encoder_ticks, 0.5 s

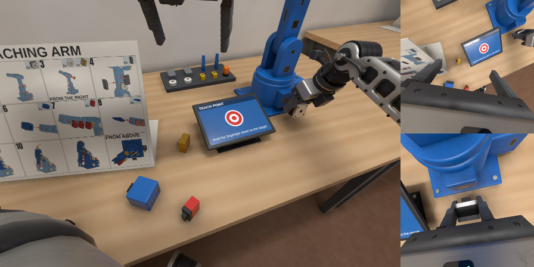R joints 78 7 -65 44 -110 73 -13, 657 -42 54, 30 29 -91, 70 -71 0, 42. L joints 128 48 -92 110 -74 99 -110, 410 191 291, 31 3 -95, 13 -99 1, 110. Torso joints 219. Base. Head 25 45. Camera 114 34 395, 64 30 -71, 42 -91 0
2933,2128,1312,2544,793,2876,1903,42,3505,2594,999,3302,1205,3172,796,110,219,0,0,2048,2333,2560

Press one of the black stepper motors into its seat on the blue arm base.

2947,2096,1311,2488,795,2876,1882,30,3505,2594,999,3302,1205,3173,796,110,219,0,0,2048,2333,2560
